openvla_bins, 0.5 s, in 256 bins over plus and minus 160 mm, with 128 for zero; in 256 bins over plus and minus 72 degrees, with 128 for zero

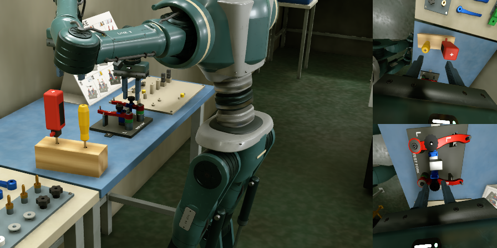R -187 -96 1867, -4 92 39, -98 -12 18, 31. L -310 -135 1470, -4 92 38, -93 -18 32, 56. Base. Camera 734, 4 -92 -39

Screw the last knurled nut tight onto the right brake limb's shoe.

128 128 128 132 44 93 72 128 128 128 128 128 128 129 128 128 128
